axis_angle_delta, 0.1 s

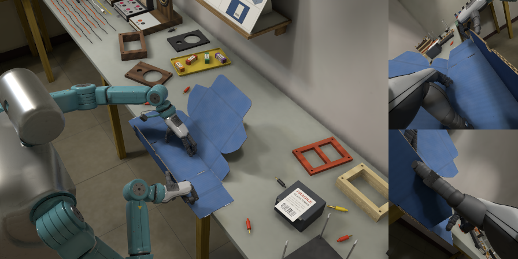R 519 -215 811, 39 -30 -87, 87 -19 46, 5, tips 124 21 35, 21 42 118, 5 40 64. L 618 43 795, -2 -5 -100, -35 93 -4, 96, tips 16 12 122, 21 -106 124, 4 -107 125. Base. Camera 96 -887 1969, 38 59 -71, 84 -54 -1

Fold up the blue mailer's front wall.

right position: 3.5 -0.4 0.1; rotation: -0.99 -0.02 0.17 4.6; gripper: 0.7; thumb: -0.3 -0.3 1.5; index: 0.0 -0.1 0.0; middle: 0.0 -0.1 0.0
left position: -0.1 0.1 -1.5; rotation: -0.01 0.99 -0.16 0.9; gripper: 8.9; thumb: -0.2 -0.5 0.1; middle: 0.0 -0.1 0.0
base: 0.0 0.0 0.0
